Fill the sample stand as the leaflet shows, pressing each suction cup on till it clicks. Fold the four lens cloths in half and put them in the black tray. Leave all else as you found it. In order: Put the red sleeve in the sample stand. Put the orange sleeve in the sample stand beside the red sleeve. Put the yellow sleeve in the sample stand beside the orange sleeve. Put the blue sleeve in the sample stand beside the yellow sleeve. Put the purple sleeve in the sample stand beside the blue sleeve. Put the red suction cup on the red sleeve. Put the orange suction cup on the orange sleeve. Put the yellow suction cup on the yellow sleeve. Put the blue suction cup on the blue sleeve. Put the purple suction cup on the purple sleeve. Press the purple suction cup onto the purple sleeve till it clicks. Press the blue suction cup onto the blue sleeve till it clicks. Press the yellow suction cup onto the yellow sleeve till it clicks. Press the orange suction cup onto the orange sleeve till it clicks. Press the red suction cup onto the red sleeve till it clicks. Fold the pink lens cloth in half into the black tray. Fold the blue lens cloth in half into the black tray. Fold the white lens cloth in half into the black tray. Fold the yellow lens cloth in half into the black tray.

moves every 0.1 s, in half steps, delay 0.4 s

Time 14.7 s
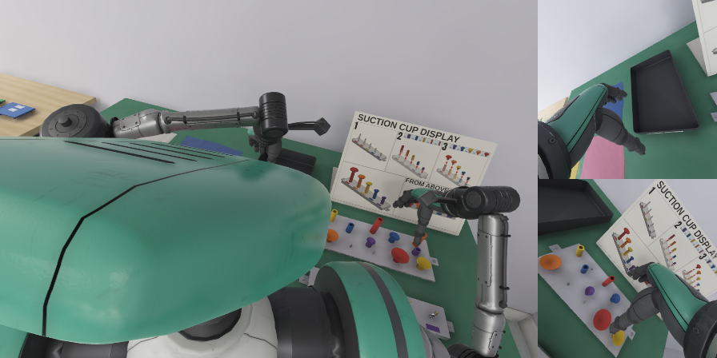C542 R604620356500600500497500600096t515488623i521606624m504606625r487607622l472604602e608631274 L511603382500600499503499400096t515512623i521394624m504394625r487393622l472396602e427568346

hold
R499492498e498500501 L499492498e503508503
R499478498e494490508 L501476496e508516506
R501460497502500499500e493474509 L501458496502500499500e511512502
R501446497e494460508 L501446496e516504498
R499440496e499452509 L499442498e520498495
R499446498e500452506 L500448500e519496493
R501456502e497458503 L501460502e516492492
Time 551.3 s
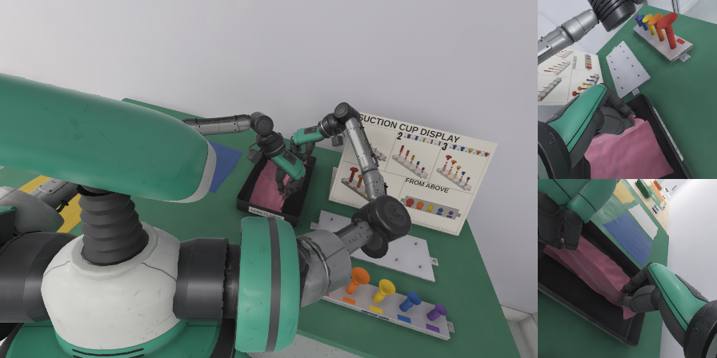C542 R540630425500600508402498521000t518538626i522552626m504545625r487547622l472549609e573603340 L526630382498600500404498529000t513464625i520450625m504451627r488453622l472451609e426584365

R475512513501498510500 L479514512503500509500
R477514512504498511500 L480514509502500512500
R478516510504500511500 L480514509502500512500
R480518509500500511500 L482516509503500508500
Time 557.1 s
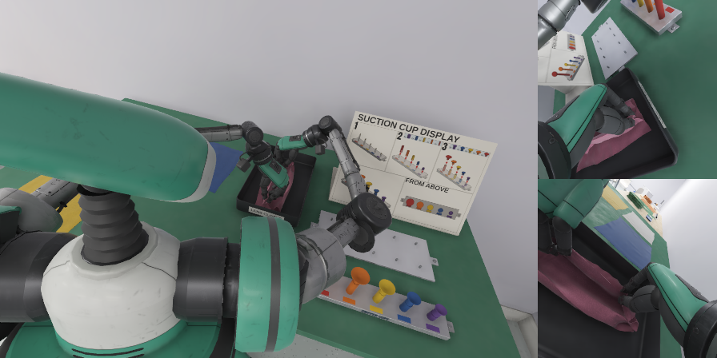C542 R527642431486599503403486520000t518538626i522552626m504545625r487547622l472549609e567608346 L515642388486599504405486528000t513464625i520450625m504451627r488453622l472451609e422590367

R492508503499500490500 L492510501499500490500
R498510501497500486500 L498510501497500486500
R504510499497500484500 L502510499495500485500
R504508499497500484500 L504510499494500483500
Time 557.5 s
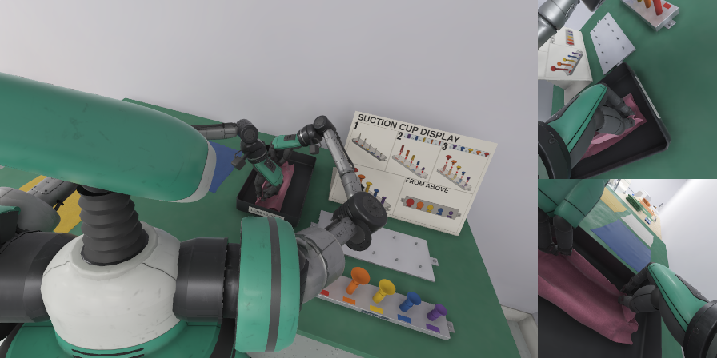C542 R523643433485599504403484519000t518538626i522551626m504545625r487547622l472549609e565609348 L511642389485599504405484527000t513464625i520450625m504451627r488453622l472451609e418588368

R501506497498500488500 L502508499497500486500
R501504497499500492500 L502506499499500492500
L502502499499500496500
hold
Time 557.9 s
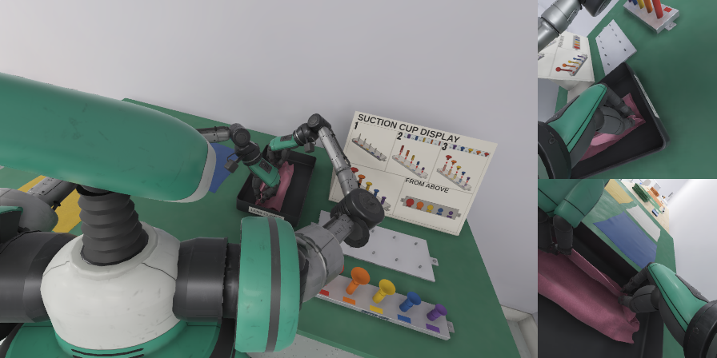C542 R523645433494600501402494520000t518538626i522552626m504545625r487547622l472549609e564608350 L511645389494600501404494527000t513464625i520450625m504451627r488453622l472451609e414592369

R500502500499500498500 L500500500
R500502500
hold
hold
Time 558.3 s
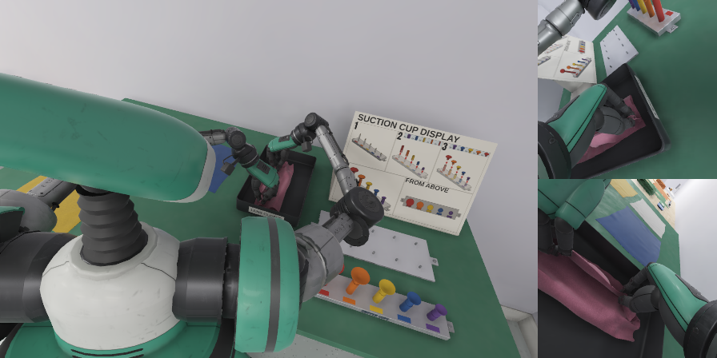C542 R523645432499600501402499520000t518538626i522552626m504545625r487547622l472549609e563608350 L512646389500600500404500527000t513464625i520450625m504451627r488453622l472451609e411595369

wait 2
R500500500
R500504500 L500504500499500498500
R500506500 L499506498
R500506500 L499508498499500498500
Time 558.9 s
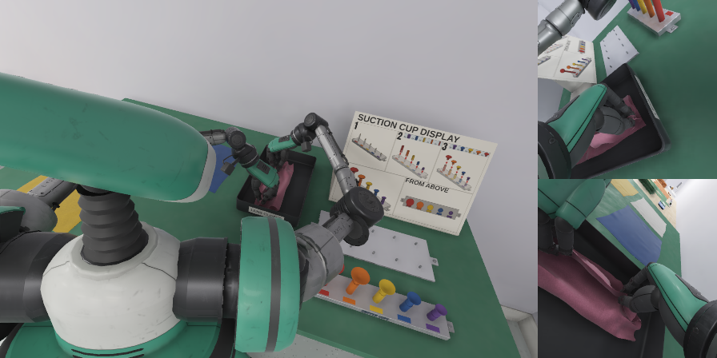C542 R523646432500600500402500520000t518538626i522552626m504545625r487547622l472549609e563608350 L512646389500600500404500527000t513464625i520450625m504451627r488453622l472451609e411596369

R500506500 L500508500499500498500
R500508500 L498508501499500498500
L498508501499500498500
L499508503499500498500
R500504500t499519493i499489496m500499499r500502500l500501500 L499504503t503481493i500509497m501505497r499498500l500498501
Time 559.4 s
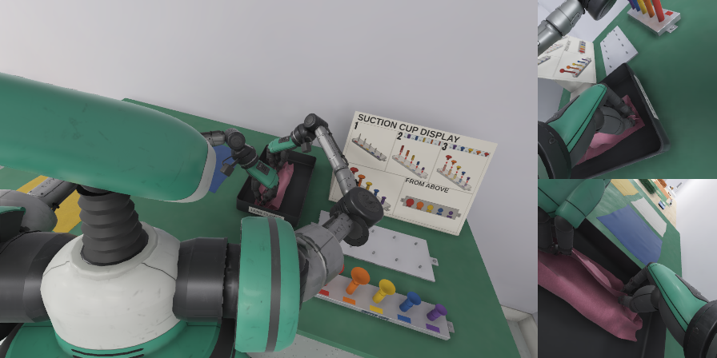C542 R523646432500600500402500520000t518538626i522552626m504545625r487547622l472549609e563608350 L512647389501600500404501527000t513464625i520450625m504451627r488453622l472451609e410596369

R498498501t498506496i500503500m500509500r500508500l499507501 L497498503t503493497i501498500m500495499r499492501l498491502
R496494501t497492498i499513500m500518501r499518501l499518501 L496494501t502507499i501485500m500484499r499479502l499483501
R496492501t497486499i499517500m500521502r500518500l500519500 L496490501t501513499i500486499m500482499r500485500l500483500
R496492501i499515499m500515500 L496490499t501515500i500484499m500486499r501492499l501488499
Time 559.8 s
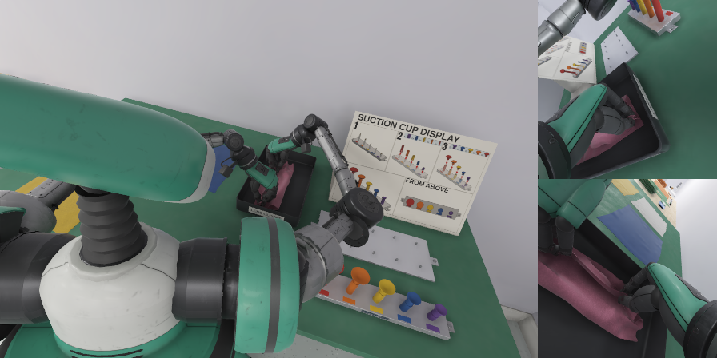C542 R523647432500600501402500520000t518538626i522551626m504545624r487547622l472549609e563608350 L512647389503600499404503527000t513464625i520450625m504451627r488453622l472451609e410597369

R496494499i500508499m500508500r501507499l501507499 L496494499t500508500i500491500r501494499l501493499
R496498499 Lt500502500i500496500m500498500
Rr500502500 L498500501
R496500501 L496502501
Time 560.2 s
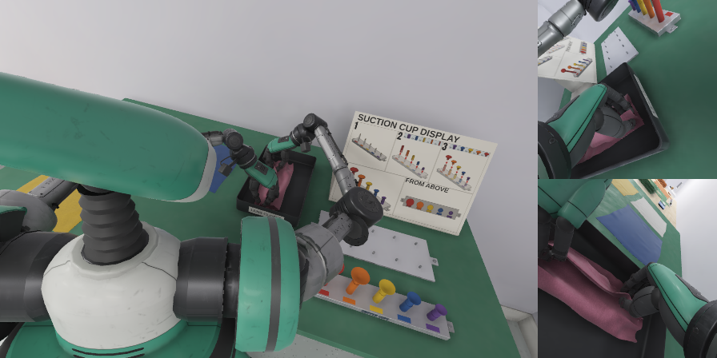C542 R523646433500600500402500520015t516532624i521561626m504562625r487563622l471565610e563608350 L511646389503600499404503527015t515468624i521439625m504437626r487436623l471435610e409597369

L496504501
R496500499 L496506499
R496504499 L496506499
R496506499 L498506501
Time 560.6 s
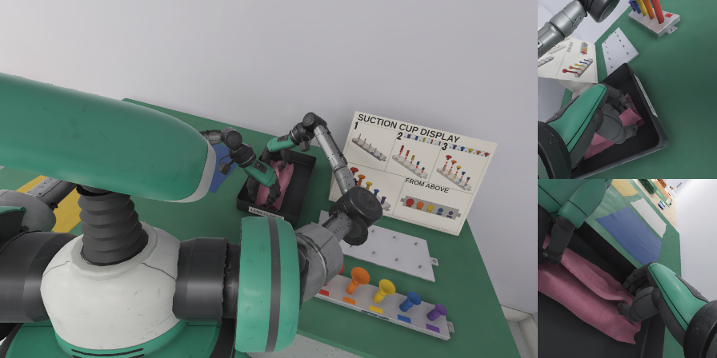C542 R522646433500600500402500520030t515524624i521569625m504569625r488570621l472572609e563608351 L511646389503600499404503527030t515476624i521431625m504430625r488431622l472429609e409597369

R496508501 L498506501
L498506501
hold
hold
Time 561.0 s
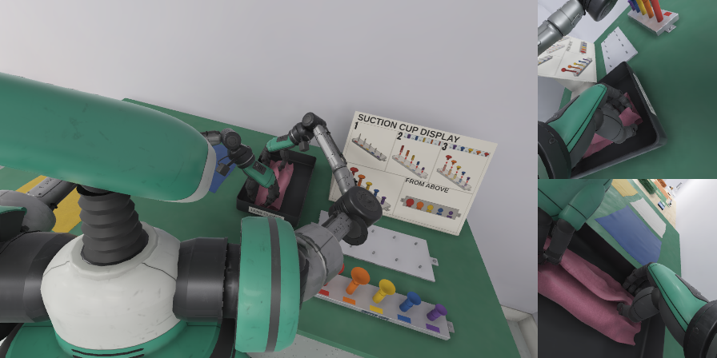C542 R522646433500600500402500520030t515524624i521569625m504569625r487570621l472572609e563608351 L510647389503600499404503527030t515476624i521431625m504430625r488430622l472428609e408598369

hold
R497502499499502498500m500502500 L499498503i500500501
R497496499 L499492503
R500486500497504499500 L498480501
R502476499497506499500t500497500i500503500m500506500r500503500l500503500 L499470498t500503500i500497500m500497500r500497500l500497500
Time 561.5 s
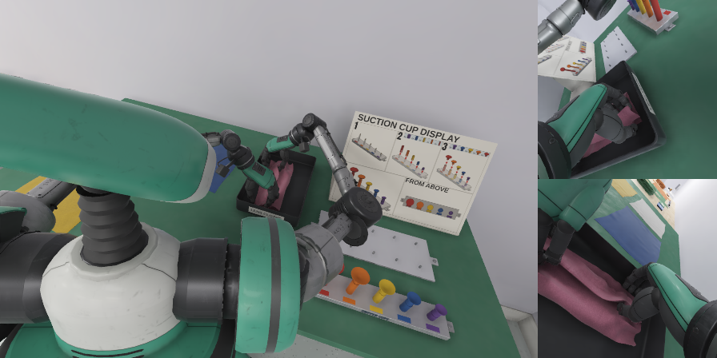C542 R521646433499600501402499520030t515524624i521569625m504569625r487570621l472572609e563608351 L510648389503600499404503527030t515476624i521431625m504430625r488430622l472428609e408598369

R503472497500508500500t500496500i500505500m500506500r500505500l500504500 L502468499t500505500i500496499m500496500r500495500l500495500
R507474491500508500500i500504500m500503500r500504500 L506472500t500504500
R514480486 L515478501500498500500i500498500
R519488483 L524486502
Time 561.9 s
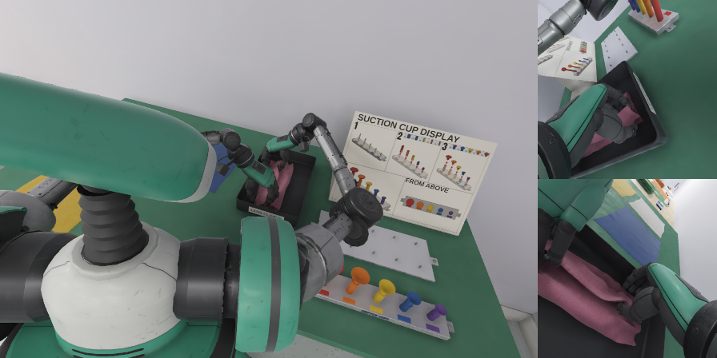C542 R521645433499600500402499521031t515524624i521569625m504569625r487570621l472572609e563608350 L510646390503600499404503527030t515476624i521430626m504430625r488430622l472428609e408598370

R522494479 L529494503
R521500480 L528500501
R516510484 L522508501
R509520490 L513518502
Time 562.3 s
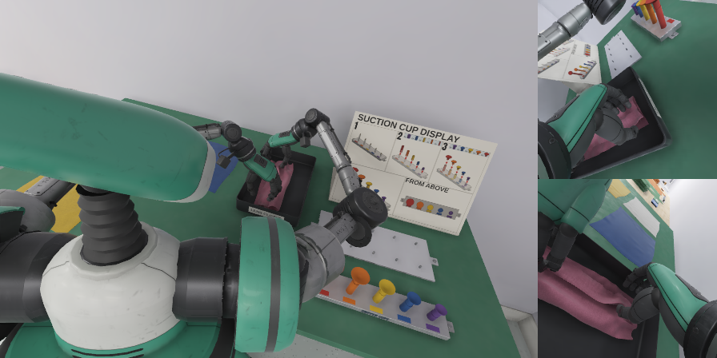C542 R523640431499600500404499526039t515520624i521574625m504574625r487574622l472576609e565606349 L511640390503600499404503527038t515480624i521427625m504427625r488425622l472424609e409595369

R506524494 L507524502
R503524497 L504526501
R501520497 L502520499e500502500
R501512497 L500512500
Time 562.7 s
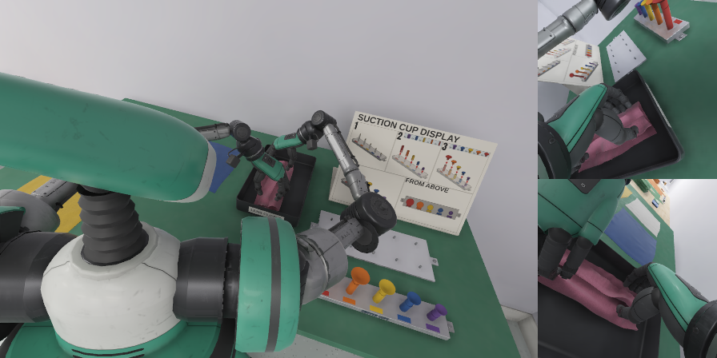C542 R527640428499600500404499526039t515520624i521574625m504574625r487574622l472576609e568606345 L516640390503600499404503526039t515480624i521426626m504426625r488425622l472424609e415595369

L500504500
R500500500
R500500500
hold
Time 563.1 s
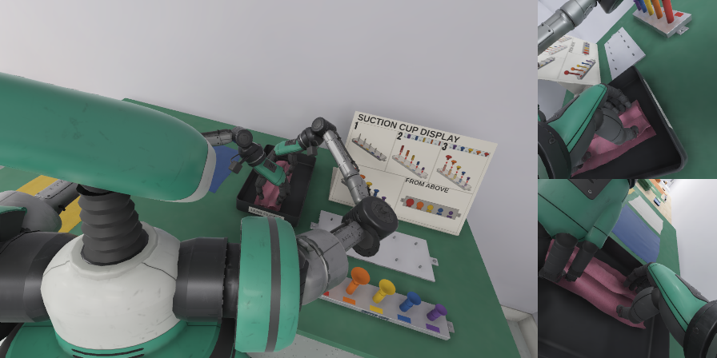C542 R528645427499600500404499526039t515520624i521574625m504574625r487574622l472576609e569608343 L517645390503600499404503526039t515480624i521426626m504426625r488425622l472424609e416597368

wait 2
R500500500 L500500500
R500504500 L500504500
R500506500 L500506500
R500506500 L500508500
R500506500 L500506500
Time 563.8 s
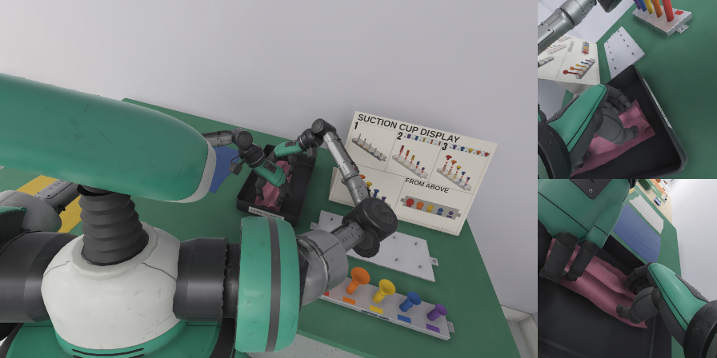C542 R528646427499600500404499526039t515520624i521574625m504574625r487574622l472576609e569608343 L518646390503600499404503526039t515480624i521426626m504426625r488425622l472424609e416597368

R499506498 L500506500
R499508498 L500508500
R500508500
L500506500
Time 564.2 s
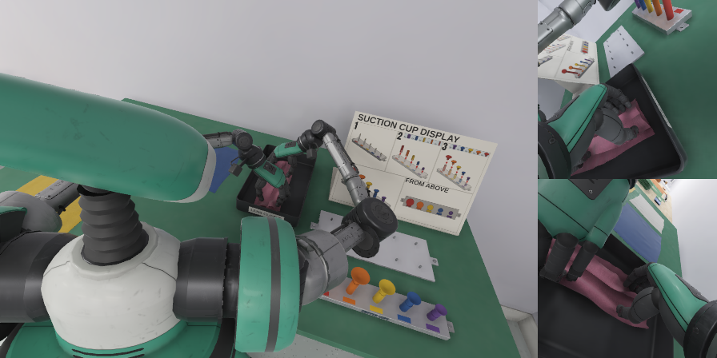C542 R528647427499600500403499526039t515520624i521574625m504574625r487574622l472576609e569609343 L518647390503600499404503526039t515480624i521426626m504426625r488425622l472424609e416598368

Lt501500501
hold
hold
hold
Rt501500501m500500501
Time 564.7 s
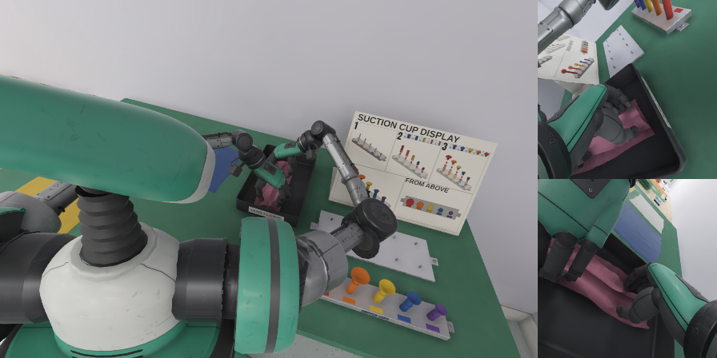C542 R528647427499600500404499526039t515520624i521573625m504574625r487574622l472576609e569609343 L518647390503600499404503526039t514480624i521426626m504426625r488425622l472424609e417598368

hold
Lt502501500
hold
L501508502500500500500
Ri500501500 L501506502501500502500
Rt501500500
L500506500499500503500
Rt501495500i500506501m500505500r500504500l500505500 L500506500499500503500t501507501i500495500m500494500r500495500l500494500
Rt501488499i500513500m500513499r500510500l501508500 Lt502514500i500490500m500489500r500490500l500489500
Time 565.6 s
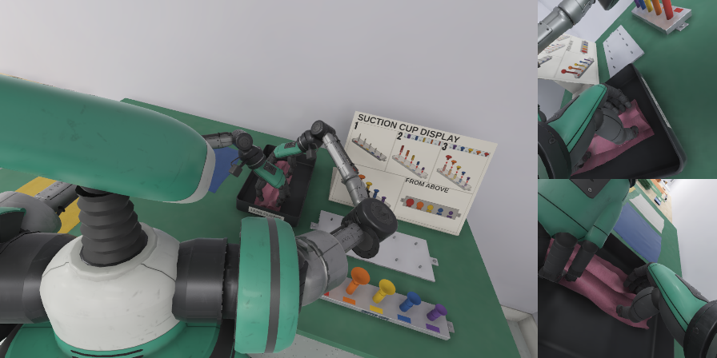C542 R528647427499600500404499526039t515520625i521574625m504574626r487574622l472576609e569609343 L518647390502600500404502526039t515480624i521426626m504426625r488425622l472424609e417598368

Rt501486499i500514500m500514499l501510500 Lt502516500
Rt500485499i500512499m500511499r500506500 Lt501514500l501496500
Rt500488499m500507500 L500508500t501509500
Rt499496500m500503500 Lt500505499
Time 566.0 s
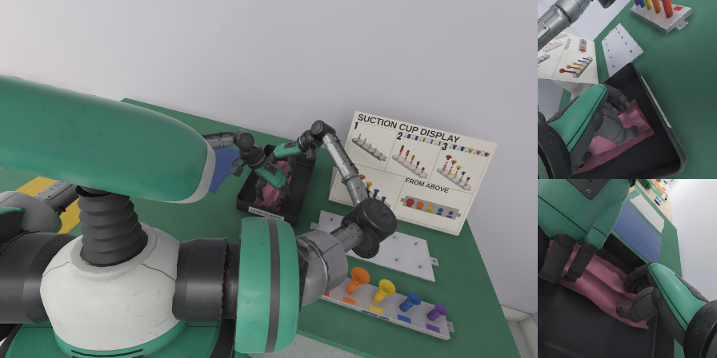C542 R528647427499600500404499526040t515520625i521575625m504574626r487575622l472577609e569609343 L518647390500600500404500526040t515480624i521425626m504425625r488424622l472422609e418597368

R500506500t500508501i500498501m500500501r500498500l500497500
Rt500516501i500492501m500496501 Lt500501500
R500508500t500504500i500495500m500496501r500501500l500501500 Lt500499500
Rt500504500i500496500r500498500l500499500 Lt500498501
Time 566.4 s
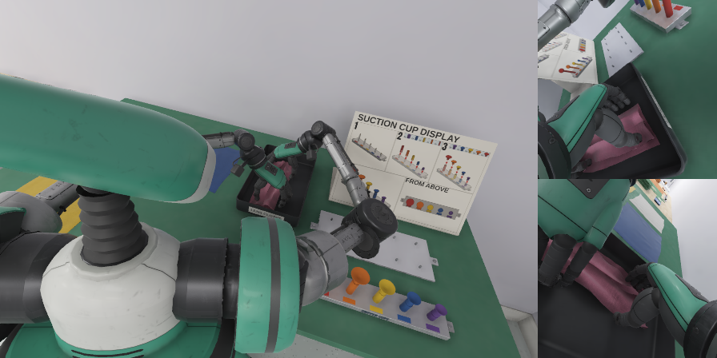C542 R528648427499600500404499526069t516505623i521589625m504589624r487585622l473587609e569609343 L518648390500600500404500526064t516495625i521416626m504416625r488416622l473413609e418597368

Rt500510499i500492500m500495500r500496500l500496500 Lt500498501
R502508499t500509499i500493500 Lt500497501
Rt500506500m500496500r500496500l500497500 L501508502t501497500
Ri500495500m500496500r500495500l500495500 Lt501496500
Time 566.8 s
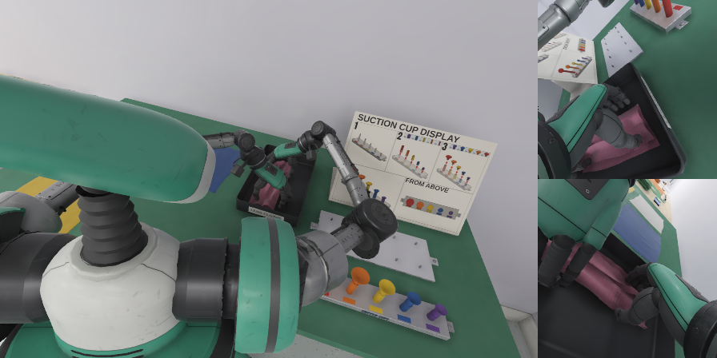C542 R528647427499600501404499526058t515513624i521585626m504587625r487583622l473585610e569609343 L518648390500600500404500526065t515496624i521416626m504416625r488416622l473413609e418597368

Rt500499500r500495500 Lt500495500
Rt500499500m500497500r500496500l500496500 L500506500
Rr500497500 Lt500495500
Rt500499500 Lt500494500
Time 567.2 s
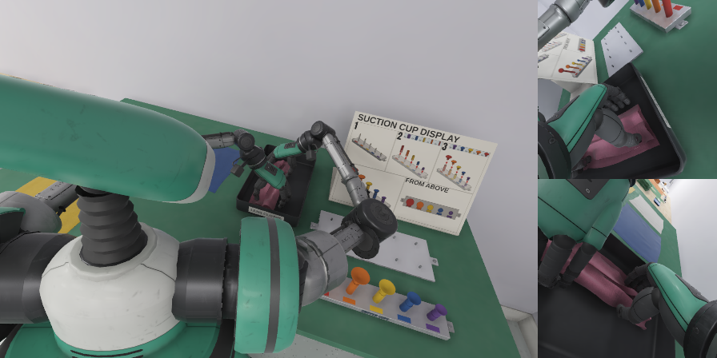C542 R527647427498600501404498526046t515521624i521581625m504582625r487579622l473581610e569609343 L517648390500600500403500526063t515494625i521416626m504416625r488416622l473413609e418597368

Rl500499500
Rt500499500 Lt500495500
Ri500498500 Lt500495500
hold
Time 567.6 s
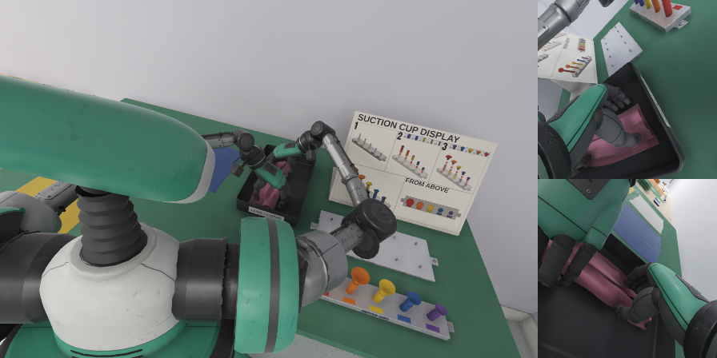C542 R527647427498600501404498526044t515520624i521579625m504579625r487573622l473576610e569609343 L517648390500600500403500526062t515493624i521416626m504416625r488416622l473413609e418597368

hold
Rt500499501
R504506501 L503504501
R504502501t500498500i500499500r500502500l500502500 L503500501
R503494501t500497500r500505500l500504500 L502492499t501497501
R502482499499502498500r500505500l500505500 L502482499499502496500
R500472500t500504500i500495500m500496501r500498500l500498500 L498472501498502494500t500500501
R499466503l500497500 L496468501t500503500
R498468511i500495500m500495500 L493468505499500496500t500496499i500505500m500506500r500506500l500505500
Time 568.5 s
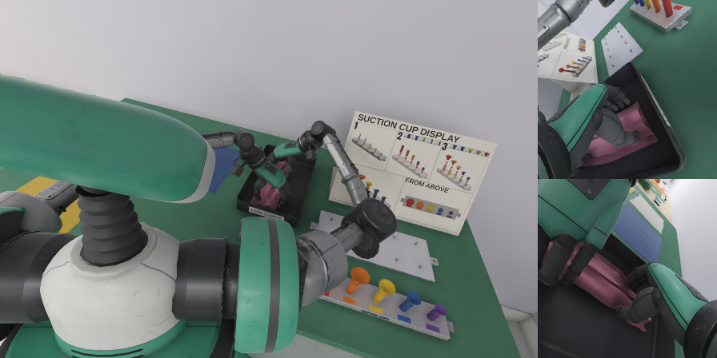C542 R528647427499600500404499526046t515518624i521578625m504579625r487574622l473576610e569609343 L517647390500600500404500526058t515489624i521416626m504416625r488416622l473413609e418597368

R497470520500502500500t500504499m500499499r500495500l500495500 L493468509499502498500t500491499i500511500m500511500r500511500l500510500
R495474527498504501500t500511498i500495499m500497499r500495500l500495500 L488472515t500500499i500501500m500501500r500506500l500506500
R494474530500504500500t499500500i501500500m500499500r500501500l500500499 L489472517500504500500t500495500i500503500m500501500r500505500l500506500
R494478525t500497501i500501500r500503500 L488476515t500499500i500503500m500503500l500501500
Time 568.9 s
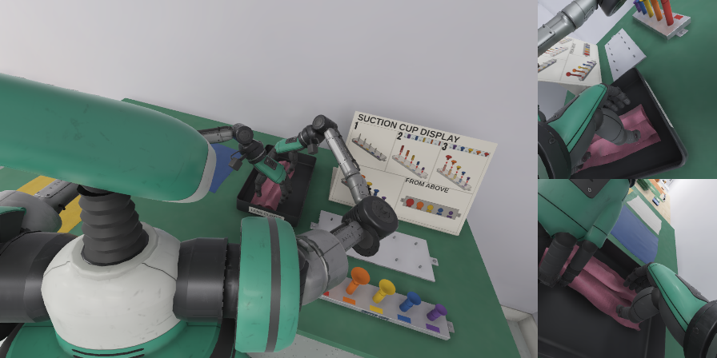C542 R528642427499600500404499527039t515520624i521574625m504575626r487574622l473576610e569608343 L517642391502600499404502527058t515489625i521416626m504416625r488416622l473413609e417596368

R498484518500502500500l500503500 L493484509t500496500i500506500r500503500l500503500
R500492511 L496492506501502502500t500497500m500505500
Rt500499500 Lt500494499i500504499m500501499
R500500500 L500498500500500500500t500499500i500501500m500502500
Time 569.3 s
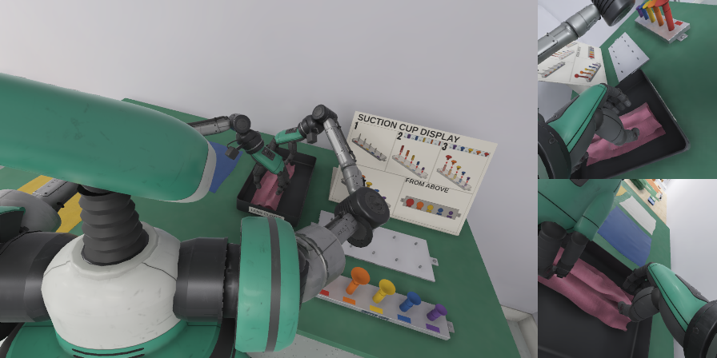C542 R527636433499600500404499529031t515525624i521571625m504572625r487571622l473573609e565606349 L515636394503600499404503529046t515483624i521423626m504421625r488425622l473423610e416594368

Lt500498500i500502500
Lt500493499i500504499m500503500
Lt500501500i500499500m500501500
Lm500499500
